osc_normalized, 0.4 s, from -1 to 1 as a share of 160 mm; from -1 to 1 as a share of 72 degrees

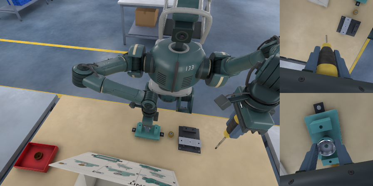R 328 -101 67, 0 0 -100, -100 0 0, 37. L 479 159 380, -1 0 -100, -100 -5 1, 29. Base. Camera 758 -59 790, -66 -13 -74, -18 98 -1

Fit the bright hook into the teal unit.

[0.001, -0.001, -0.055, 0.000, 0.000, 0.000, 0.51, 0.000, 0.000, 0.000, 0.000, 0.000, 0.000, 1.00, 0.000, 0.000, 0.000]
